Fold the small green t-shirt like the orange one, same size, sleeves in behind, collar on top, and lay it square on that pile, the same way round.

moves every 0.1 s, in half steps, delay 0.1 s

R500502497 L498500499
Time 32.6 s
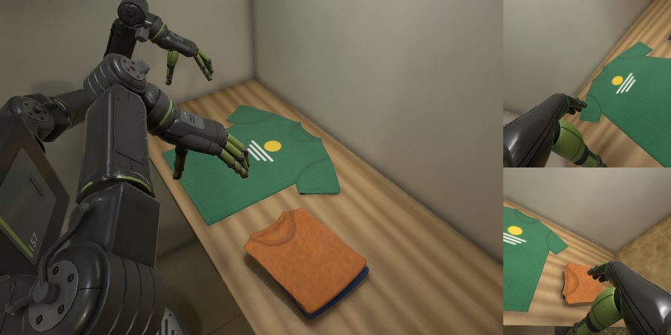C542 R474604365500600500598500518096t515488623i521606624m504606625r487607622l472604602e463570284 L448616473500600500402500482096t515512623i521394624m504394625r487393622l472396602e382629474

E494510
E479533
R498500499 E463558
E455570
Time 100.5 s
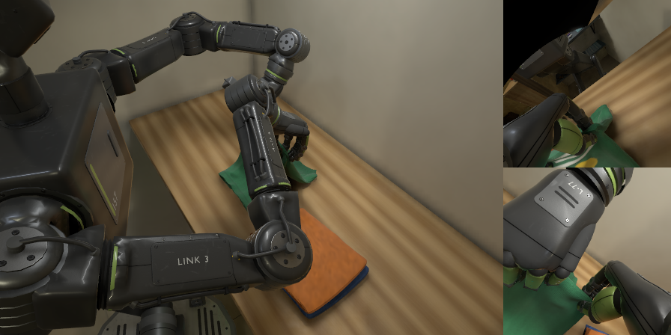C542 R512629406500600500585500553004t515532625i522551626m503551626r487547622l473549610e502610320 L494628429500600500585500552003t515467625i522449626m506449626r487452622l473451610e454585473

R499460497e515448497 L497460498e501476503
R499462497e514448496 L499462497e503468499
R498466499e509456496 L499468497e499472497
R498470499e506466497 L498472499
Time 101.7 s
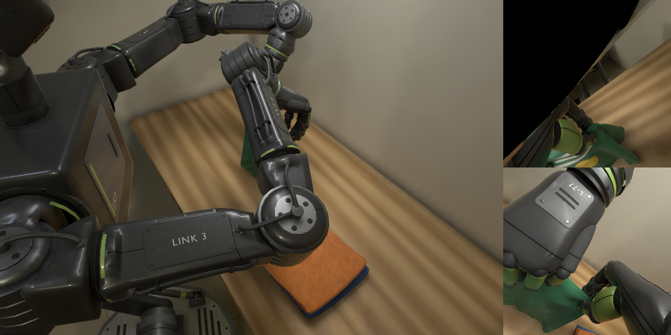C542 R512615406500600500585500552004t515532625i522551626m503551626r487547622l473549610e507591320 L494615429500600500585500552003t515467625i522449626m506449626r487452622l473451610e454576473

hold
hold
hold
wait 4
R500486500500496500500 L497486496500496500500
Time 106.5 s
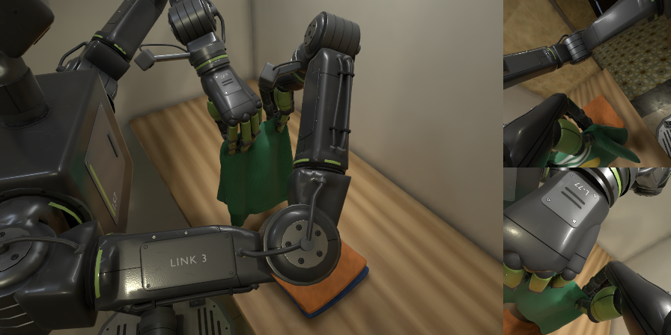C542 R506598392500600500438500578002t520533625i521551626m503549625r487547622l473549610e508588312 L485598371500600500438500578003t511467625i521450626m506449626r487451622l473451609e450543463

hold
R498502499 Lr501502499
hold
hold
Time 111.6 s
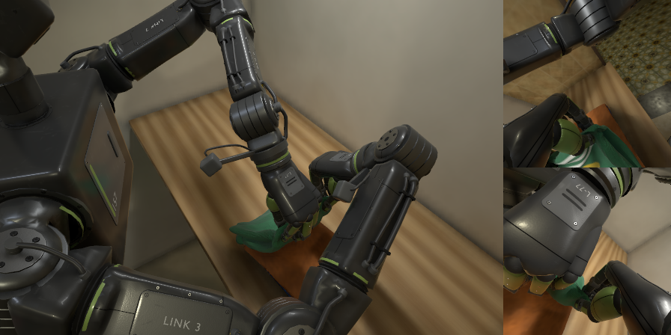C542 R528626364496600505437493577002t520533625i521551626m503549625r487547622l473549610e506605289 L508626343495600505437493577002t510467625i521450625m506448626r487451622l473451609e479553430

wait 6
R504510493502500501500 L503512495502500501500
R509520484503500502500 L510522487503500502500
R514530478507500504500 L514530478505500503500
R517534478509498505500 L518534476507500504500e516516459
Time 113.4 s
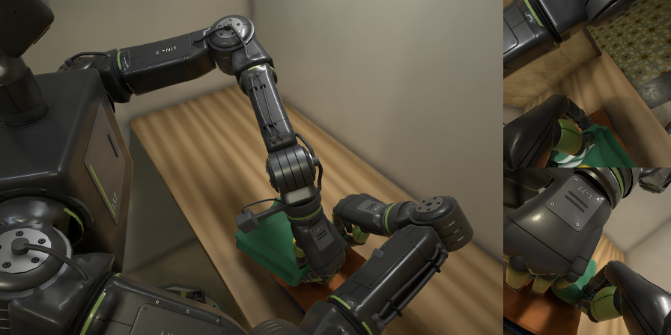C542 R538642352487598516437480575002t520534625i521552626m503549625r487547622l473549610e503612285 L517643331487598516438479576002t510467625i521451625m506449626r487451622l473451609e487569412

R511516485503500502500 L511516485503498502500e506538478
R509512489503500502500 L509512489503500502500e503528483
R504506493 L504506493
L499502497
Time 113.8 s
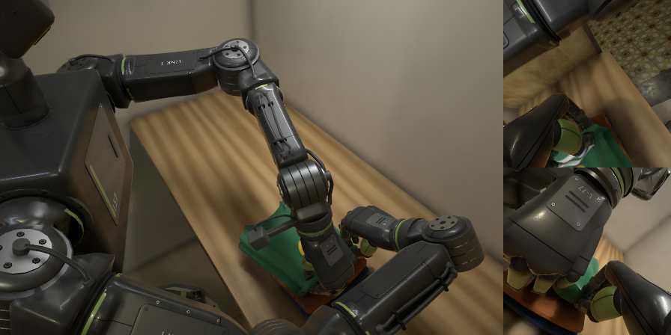C542 R540646349485597518438476575002t520534625i522552626m503549625r487547622l473549610e503613286 L520647328485597519438476575002t510467625i521451625m506449626r487451622l473451609e489577408

hold
hold
hold
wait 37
R499502497t498529487i498483492m501495497r500503501l499502500 L501502498t507470488i498514493m499508495r500500499l499497500
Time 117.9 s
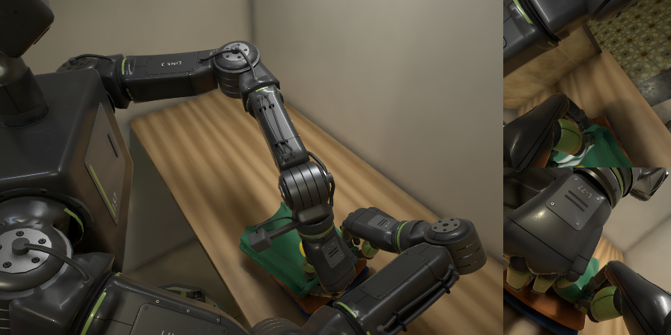C542 R541646349485597519438476575002t520534625i522552626m503549625r487547622l473549610e503613286 L520647327485597519438476575002t510467625i521451625m506449626r487451622l473451609e489578407

R503502495498500499500t496512495i499499498m500508500r499511501l497512501 L503502495498500499500t505488496i499498499m498495499r500493500l496488501e501516498
R504502493497500496500t495491499i500517500m500520501r499522502l499521501 L503502495497500498500t504509500i500480501m498482500r500475502l497477501e502520501
R503502495497500496500t495482500i501520500m500524501r500528501l500523500 L505502496497500498500t504518500i500477500m499479499r500476499l501474499e501518503
R502502497495500497500t497479500i500518499m501518500r501519499e499498502 L503500495496500495500t503520500i500479499m500483499r501482499l503484499e500520504
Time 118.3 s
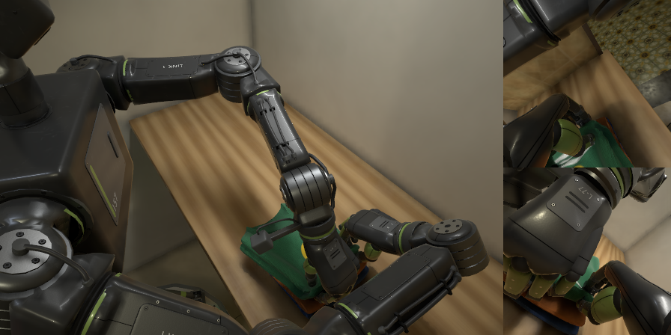C542 R542646347486598517438478575024t516528624i521566626m503567626r486568624l471569611e503612285 L521647326486597517438478575025t514473625i521434626m504433626r487430624l470429610e489581407

R503502495495500497500t499489500i500511499r501508498l502508499e503492499 L501502494496500495500t501511499m500491499r501493498l502492499e501522507
R502500497496500495500t500497500i500504499l501505499 L503502495494500494500t500502500i500496500l501497500e500518504
R503500495494500494500m500501500e499498497 L503502495494500494500m500499500e499518506
R503500495494500494500e501494498 L501500494495500497500i500501500e499520506
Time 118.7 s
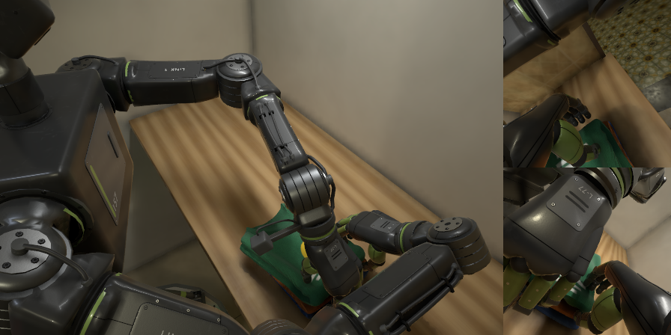C542 R543647346489599513437483576045t515517624i521576625m504576625r487576622l472578609e503611285 L522647325489599513437483576045t515483624i521423626m504424625r488423622l472421610e489585408

R503500495494500494500t500501500 L503498495495500497500e499516506
R503502495493500496500 L504502497494500494500e500520504
R502502497495500497500 L502500497494500494500e499522506
R501498498496500495500 L501500498494500494500e500514504
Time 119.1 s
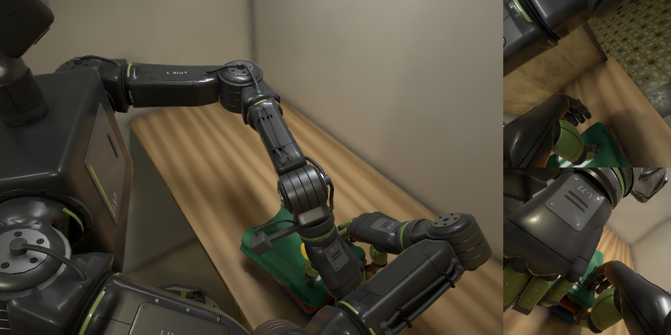C542 R544646345492599509437488577044t515517624i521576625m504576625r487576622l472579609e503610284 L523647323492599510437487577044t515483625i521424625m504424625r488423622l472421610e489588409

R499502497496500495500 L499502497495500497500e500508504
L498500499497500498500
R498502499498500499500
hold
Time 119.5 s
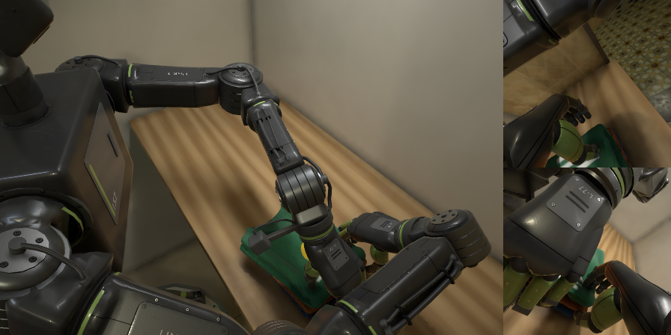C542 R544647344494600507437491577044t515517624i521576625m504576625r487576622l472579609e503610284 L524647323494600507437491577044t515483625i521424625m504424625r488423622l472421610e489590411

R499500502
hold
Rt500494500i500506500m500506500r500507500l500506500 Lt500506500i500494500m500494500r500494500l500494500
R497494501t500482500i500518500m500517500r500519500l500517498 L497494501t500518500i500482500m500483500r500484500l500484497
R497486501t501476500i500525500m500523502r500527500l500524493 L498486499t501523500i500475500m500477502r500475501l500477493
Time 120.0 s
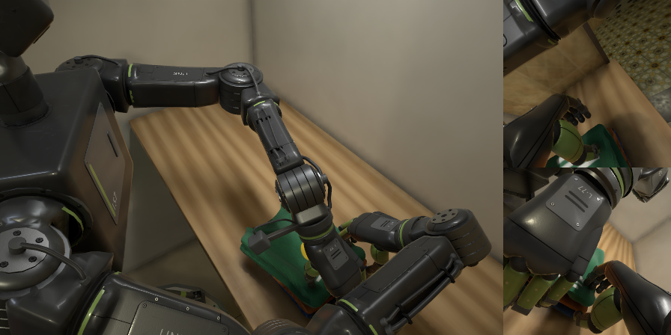C542 R544646344494600507437491577058t515511625i521584626m504583625r487585622l472587609e504609284 L524647323494600507437491577058t515490625i521416626m504417625r488416622l472413609e489590411

R497478501t501480500m500522500r500521500 L500478500t501520499i500480499m500477500r500478500l500482493
R497472501t500486498i500509499m500514499r500511499 L499472502t500513498r500487499
R499464502i500504499r500504499 L497464501i500495499r500495499
R499460502i500503499 L496462503
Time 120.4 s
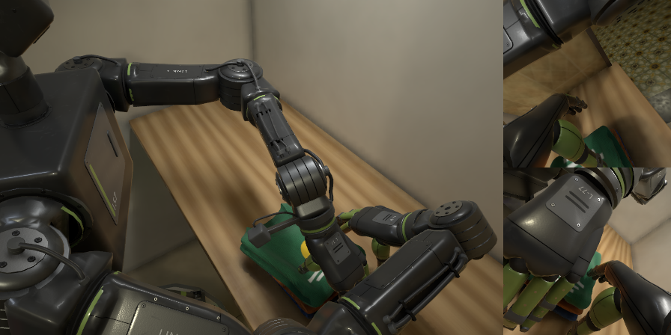C542 R544641344495600507437491577096t515489624i521603625m504605626r487605622l472602603e504608284 L524642323494600507437491577096t515510624i521397625m504395626r488395622l472396602e489588411

R497458501 L489462515
R497458501 L483462530498498499500
R497460501 L479466541
R496462503 L476468546500498500500e493472549
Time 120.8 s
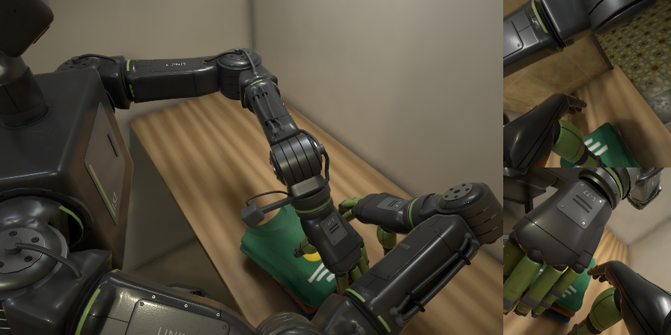C542 R544632344495600507437491577096t515487623i521606624m504606625r487607621l472603603e505604284 L522633327495600506436492576096t515512623i521394624m504394625r487394622l472396602e489584415

R497466501 L472472551500498500500
R497470501 L470474554498498499500
R499470502 L469474559498496499500
R496474503500502500500 L468478562498496499500
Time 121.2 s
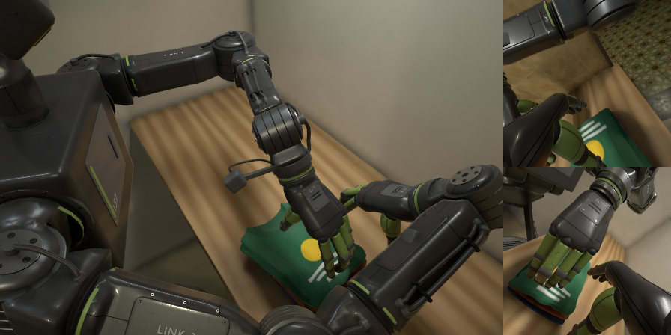C542 R544625344495600507437491577096t515487623i521606624m504606625r487607621l472603603e506601284 L516627338496600505435493575096t515512623i521394624m504394625r487394622l472396602e486579427

R493476501498504499500 L466480566
R491478500498506499500e500488488 L463482566498498499500
R488480500498506499500e500490488 L462484568498496499500
R486484501498506499500e497494485 L463486571
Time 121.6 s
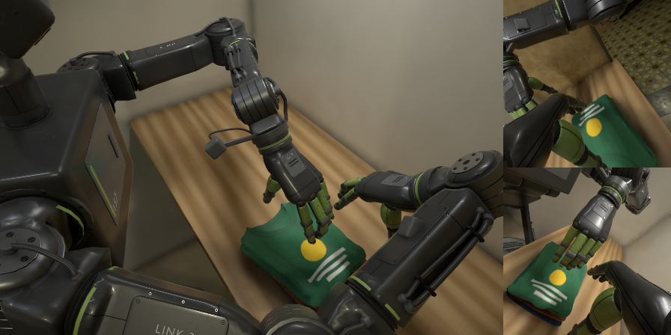C542 R543620344495600506439492579096t515487623i521606624m504606625r487607621l472603603e506599283 L509623352497600503433496574096t515512623i521394624m504394625r487394622l472396602e481578441

R486486501497508498500e495498484 L463488571500498500500
R484486500497510498500 L464490569498496499500
R484488500497510498500 L464490569498496499500
R484492500497510498500 L465494567
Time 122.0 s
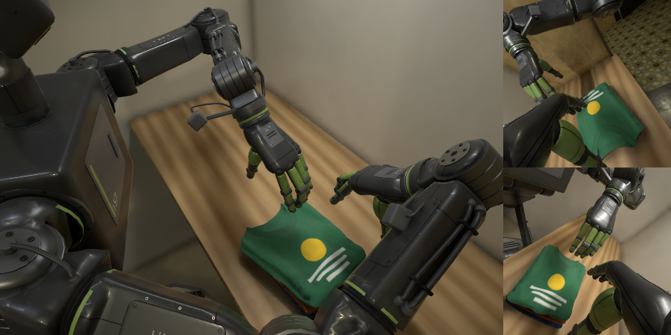C542 R540616344497600504444495583096t515487623i521606624m504606625r487607621l472603603e506598280 L501620367498600502431497572096t515512623i521394624m504394625r487394622l472396602e472577456

R483492502497510496500 L466494566500498500500
R484494500499510497500 L465496563498496499500e437496554
R487496499498510499500 L467496559
R486496501498508499500 L470498557500498500500
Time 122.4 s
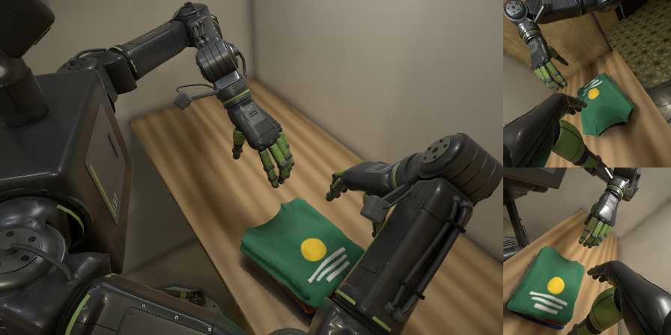C542 R537615344499600502450498587096t515487623i521606624m504606625r487607621l472603603e505598276 L494619381499600501429499570096t515512623i521394624m504394625r487394622l472396602e459577469

R488498500497506498500 L473498552500498500500
R489500499498506499500 L474500547498498499500
R491500500 L478500540498498499500
R493498501500502500500 L481500533500498500500
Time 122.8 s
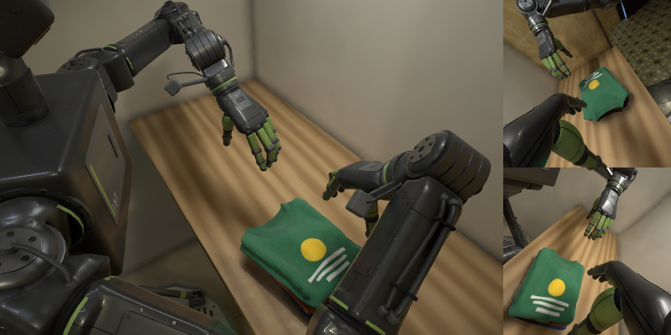C542 R535614344500600501455499589096t515487623i521606624m504606625r487607621l472603603e504599274 L488618392500600500428500569096t515512623i521394624m504394625r487394622l472396602e442579480

L489500519
L494502506
hold
hold
R498502499
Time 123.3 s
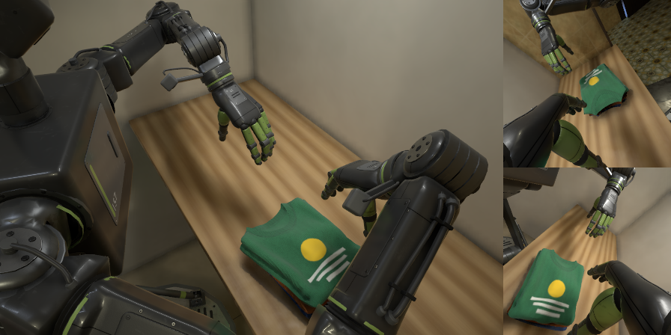C542 R535614344500600500455500589096t515487623i521606624m504606625r487607621l472603603e504599274 L486618395500600500428500569096t515512623i521394624m504394625r487394622l472396602e439579481

hold
hold
R499502497
hold
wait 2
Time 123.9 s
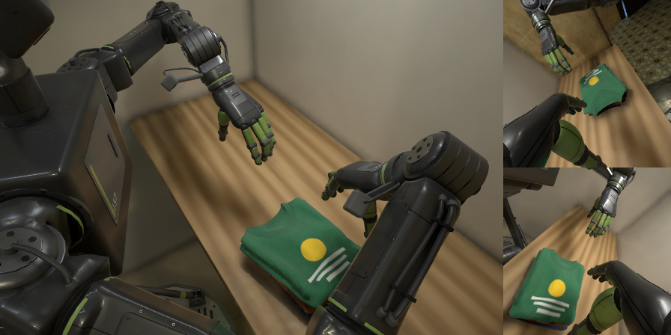C542 R535614344500600501455500589096t515487623i521606624m504606625r487607621l472603603e504599274 L486618395500600500428500569096t515512623i521394624m504394625r487394622l472396602e439579481

hold
hold
hold
hold
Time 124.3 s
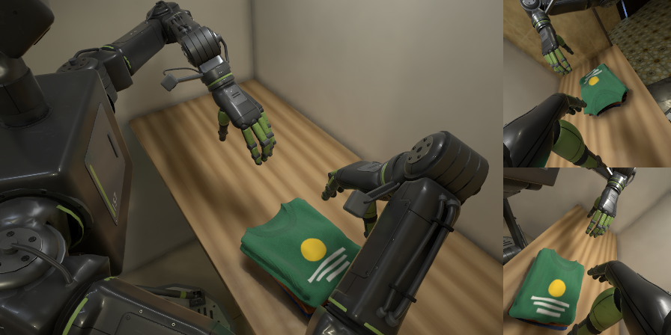C542 R535614344500600500455500589096t515487623i521606624m504606625r487607621l472603603e504599274 L486618395500600500428500569096t515512623i521394624m504394625r487394622l472396602e439579481

hold
hold
hold
hold
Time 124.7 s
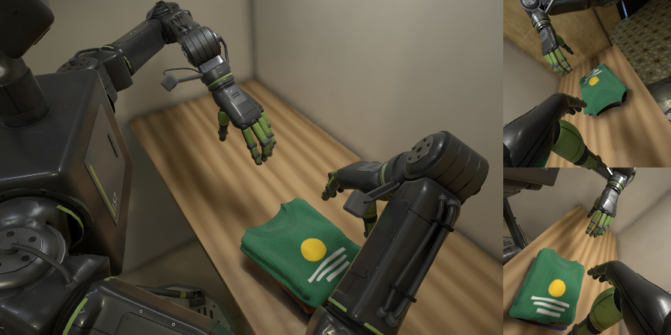C542 R535614344500600500455500589096t515487623i521606624m504606625r487607621l472603603e504599274 L486618395500600500428500569096t515512623i521394624m504394625r487394622l472396602e439579481

done
